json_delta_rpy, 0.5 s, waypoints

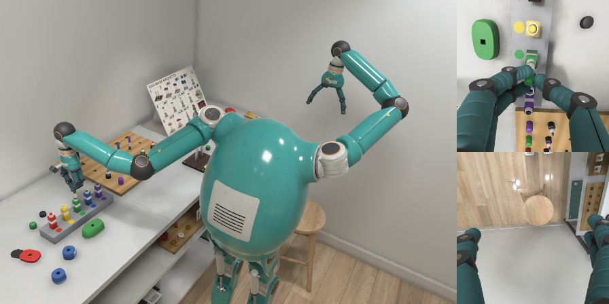R 361 -89 1233, 0 0 -100, 0 100 0, 126, tips 0 -75 146, 12 74 147, -12 74 147. L -391 593 941, -2 -2 -100, -2 100 -2, 2, tips 0 9 146, 12 -9 147, -12 -10 147. Base. Camera -1104 -435 1896, 74 39 -55, 52 -85 9

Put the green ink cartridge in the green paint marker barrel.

{"left": {"position": {"x": -0.3, "y": -0.2, "z": -44.1}, "rotation": {"roll": 0.0, "pitch": 0.1, "yaw": 0.1}, "grip": 0.00, "thumb": {"thumb_x": 0.0, "thumb_y": -1.1, "thumb_z": -0.5}, "index": {"index_x": 0.0, "index_y": 0.7, "index_z": -0.7}, "middle": {"middle_x": 0.0, "middle_y": 1.1, "middle_z": -0.2}}, "base": {"forward": 0.6, "left": 0.3, "turn_left": 0.0}}
